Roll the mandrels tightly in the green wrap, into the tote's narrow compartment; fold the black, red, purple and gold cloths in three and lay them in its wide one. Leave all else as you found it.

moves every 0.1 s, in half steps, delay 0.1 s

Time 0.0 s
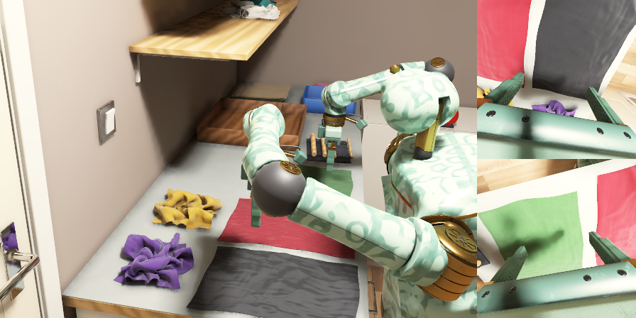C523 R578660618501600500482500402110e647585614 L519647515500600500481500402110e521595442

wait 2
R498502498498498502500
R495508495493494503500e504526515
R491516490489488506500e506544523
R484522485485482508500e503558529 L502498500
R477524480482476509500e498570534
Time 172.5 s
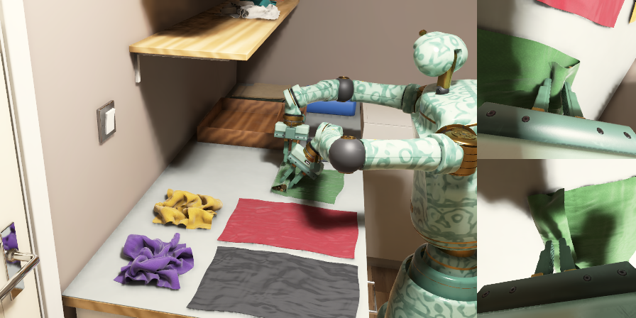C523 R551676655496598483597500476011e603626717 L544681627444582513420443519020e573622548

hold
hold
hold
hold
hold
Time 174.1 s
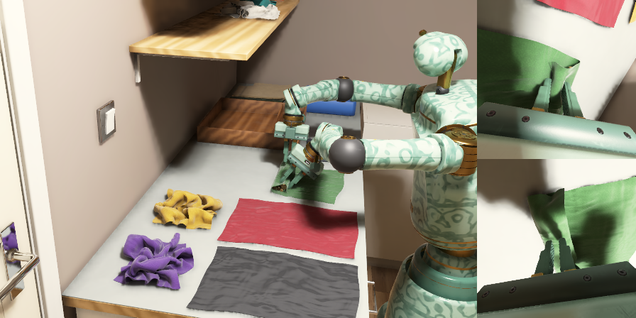C523 R551676655496598483597500476011e603626717 L544681627444582513420443519020e573622548

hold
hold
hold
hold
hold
R500500500500500500497
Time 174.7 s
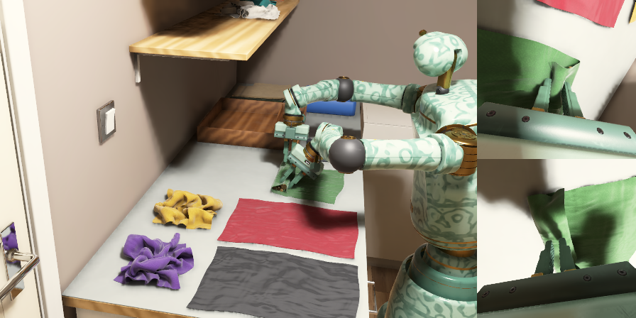C523 R551676655496598483597500476011e603626717 L544681627444582513420443519020e573622548

hold
R502504500502500500500
R502506498
R500506498
R500502500
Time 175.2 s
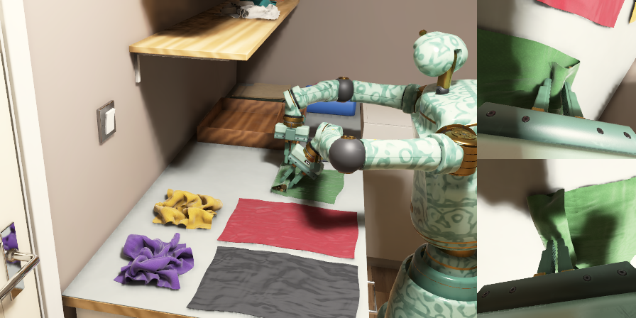C523 R551677655496599484597500476006e603626716 L544681627444582513420443519020e573622548

R500502500
R502502500
R502502500
R500502502
R500502500
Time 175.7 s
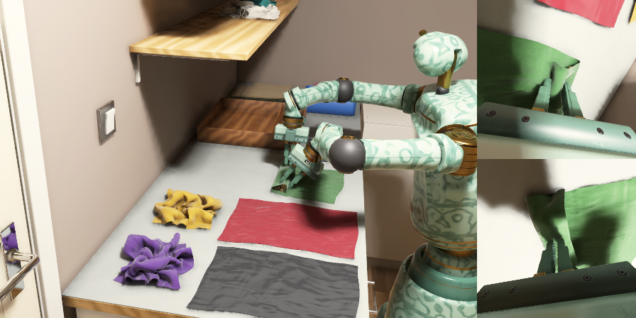C523 R551677655496599484597500476006e603627716 L544681627444582513420443519020e573622548

R500502500
R502502500
R502502500
R500502498
R500504498
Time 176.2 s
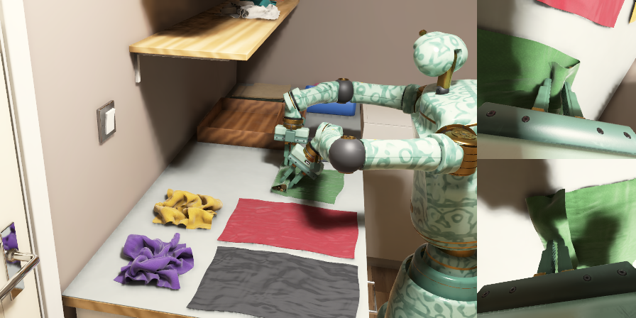C523 R551678656495599484597501476006e603627716 L544681627444582513420443519020e573622548

R502498500
hold
R500498500
hold
hold
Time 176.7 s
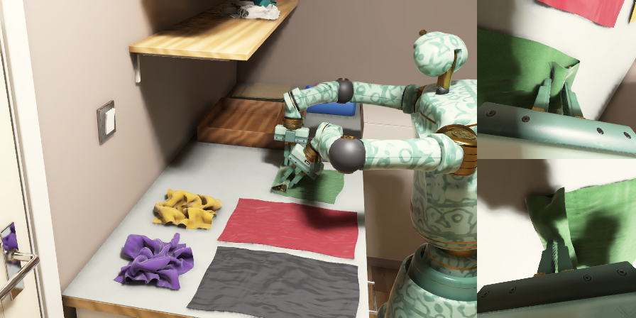C523 R551678655496599484597500476006e603627716 L544681627444582513420443519020e573622548

hold
R502500500
R504502499
R506502499
R506500499
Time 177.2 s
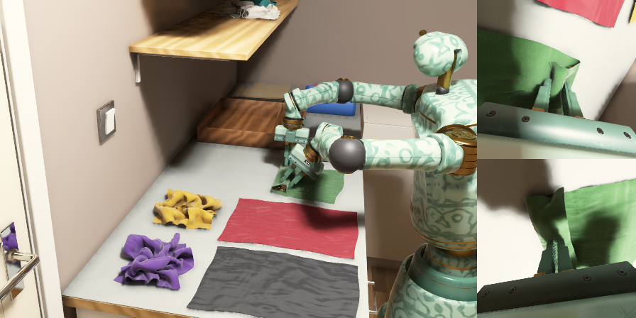C523 R551678655495599484597501476006e603627716 L544681627444582513420443519020e573622548

R509500497
R509500497
R509500497
R509500497
R511500498
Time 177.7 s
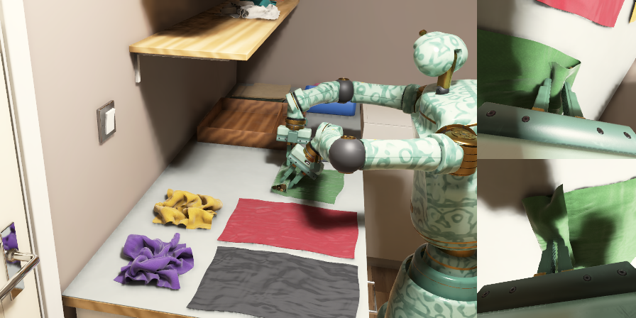C523 R553679655495599484597501476006e603627717 L544681627444582513420443520020e573622548

R511500498
R509500497
R509500497
R509500497
R508500499
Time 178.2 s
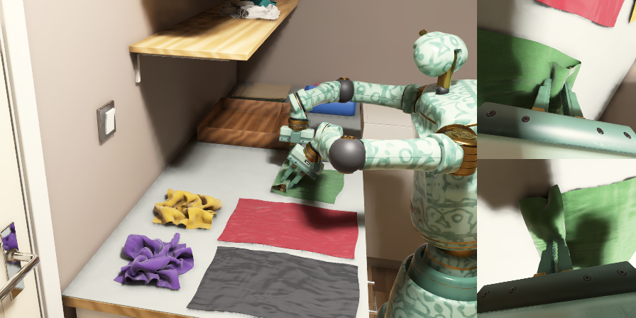C523 R555679654495599484597501476006e603627718 L544681627444582513420443520020e573622548

hold
hold
hold
hold
hold
hold
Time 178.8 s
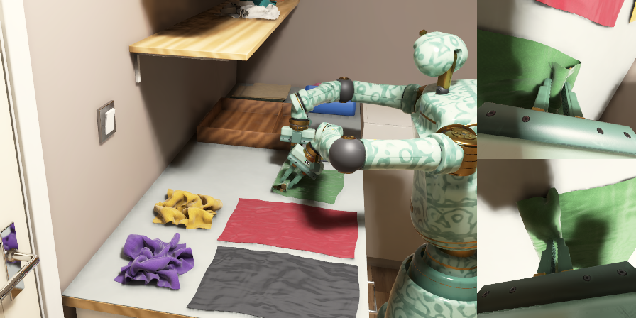C523 R556679654495599484597501476006e604627719 L544681627444582513420443520020e573622548

hold
R502490500500500500503 L500496500
R502482502500500498507 L500492500
R499478508501500494500 L498488500
R496478510502498488505 L498486502
R494480513503498480500 L496484501
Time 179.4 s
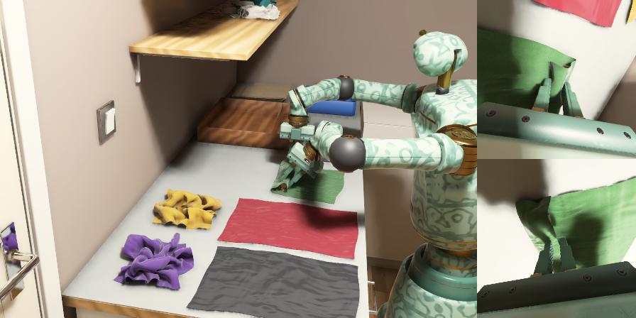C523 R556675655499599484597498476018e604625718 L544679627444582513420443519020e573622548

R491482515504496474506 L496482501
R490488513505496472500 L496484499
R490490513505498472500 L498488500
R494498513502498474500
R496502512502498476503
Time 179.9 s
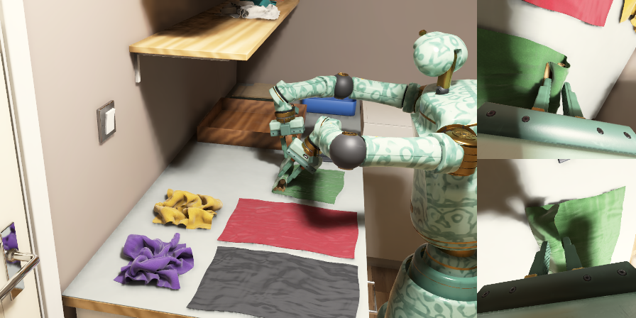C523 R553672659523597488594475479024e599621709 L543676627444582513420443519020e573620548

R496510510504498476500
R496512510504500478500
R499512508503500482500
R499512506502500488500
R502508502501500494500
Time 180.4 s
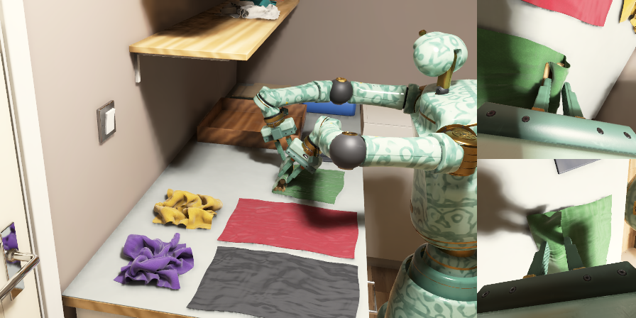C523 R552675662541590489588457479027e596622696 L543676627444582513420443519020e573619548

hold
R502498500500500500500
hold
R500498500
hold
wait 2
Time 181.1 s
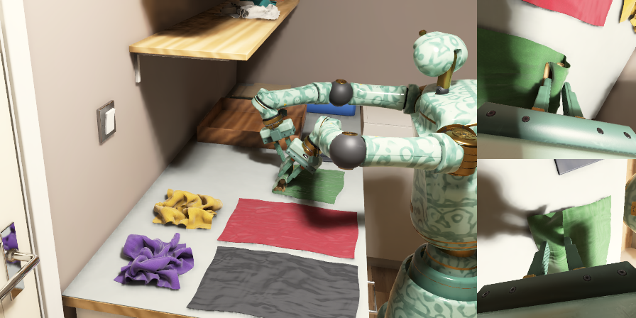C523 R552675662543590490587456479027e595623694 L543676627444582513420443519020e573619548

hold
hold
L502496500
hold
L502498500
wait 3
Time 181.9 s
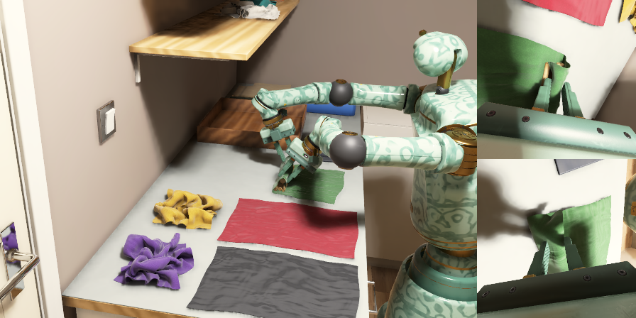C523 R552675662543590490587456479027e595623694 L543676627444582513420443519020e573619548

hold
hold
hold
R499492496498500510495e504502525
R495484493496500522490e510500548
R493482491495502530500e514496561
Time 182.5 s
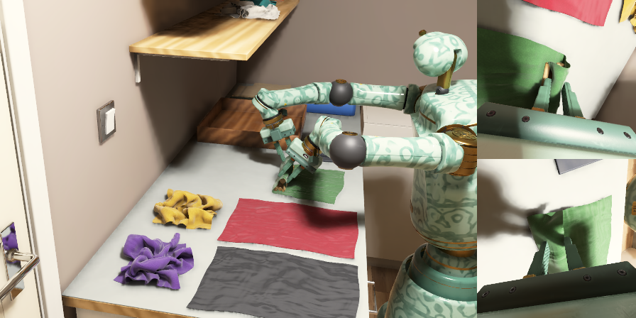C523 R551675662542590490588457479027e596623696 L543676627444582513420443519020e573619548

R494484489495502534495
R494492487495502532500
R496496485497502530500
R498500486497504530500
R498500486495504528496
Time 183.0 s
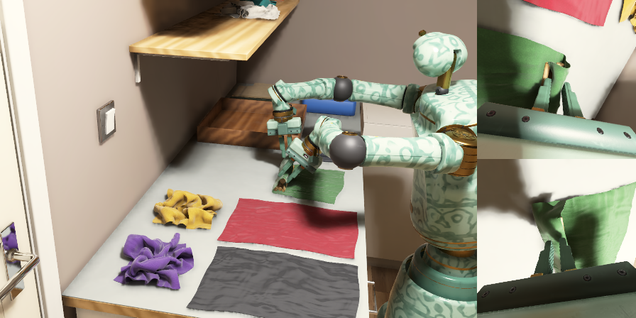C523 R550672659516598486596481479012e600623710 L543676627444582513420443519020e573619548

R500500488497502520500
R500500490498502514500
R501502494499502508500
R502506498
R504504501
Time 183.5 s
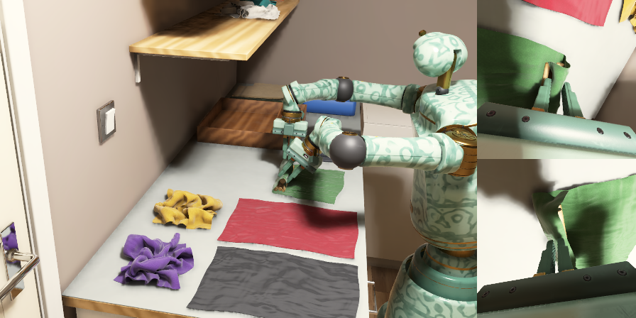C523 R549673655496599483597500476007e602626715 L543676627444582513420443519020e573619548

R506502501
R508500499
R511500498
R511498498
R511498498
